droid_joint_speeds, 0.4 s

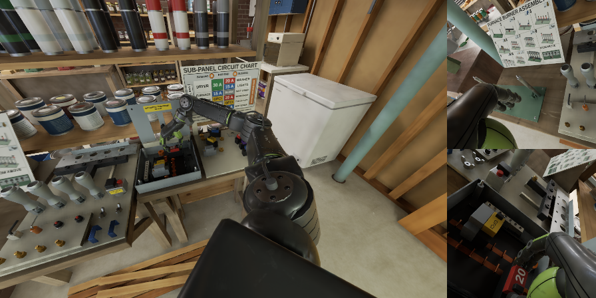R joints 64 66 -56 70 104 -71 -50, 529 -439 910, 0 -1 -100, 69 72 -1, 34, tips 14 23 124, 24 72 125, 6 72 125, -11 43 56, -22 42 50. L joints 102 30 -68 84 67 -96 49, 574 137 1146, 0 0 -100, -100 0 0, 96, tips 15 12 123, 21 -106 124, 4 -106 125, -13 -107 122, -28 -104 102. Torso joints 377. Base. Head -61 40. Camera 64 -76 1355, 37 -67 -64, -88 -48 0

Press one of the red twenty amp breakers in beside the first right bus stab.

[-0.04, -0.02, 0.00, -0.03, 0.01, 0.04, -0.03, 0.80, 0.000, 0.000, 0.000, 0.000, 0.000, 0.000, 0.000, 0.000, 0.000, 0.000, 0.000, 0.000, 0.000, 0.000, 0.000, 0.00, -0.01, 0.00, -0.01, 0.00, 0.00, 0.00, 0.00, 0.000, 0.000, 0.000, 0.000, 0.000, 0.000, 0.000, 0.000, 0.000, 0.000, 0.000, 0.000, 0.000, 0.000, 0.000, 0.000, 0.000, 0.000, 0.000, 0.00, 0.00]
